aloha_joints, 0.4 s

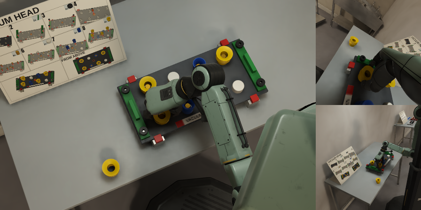R joints -42 -7 106 36 -90 -75, 246 321 932, 0 1 -100, -51 86 0, 27, tips 19 23 149, 20 85 149, 8 54 76, -13 51 68. Torso joints 837. Base. Camera -149 164 2245, 30 13 -94, 41 -91 1
[-0.741, -0.118, 1.850, 0.633, -1.572, -1.307, 0.24, 0.019, 0.023, 0.149, 0.020, 0.085, 0.149, 0.008, 0.054, 0.076, -0.013, 0.051, 0.068, 0.837, 0.000, 0.000, 0.000]

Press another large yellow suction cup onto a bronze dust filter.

[-0.739, -0.117, 1.857, 0.632, -1.580, -1.303, 0.13, 0.019, 0.022, 0.149, 0.020, 0.086, 0.150, 0.008, 0.054, 0.076, -0.013, 0.051, 0.068, 0.837, 0.000, 0.000, 0.000]
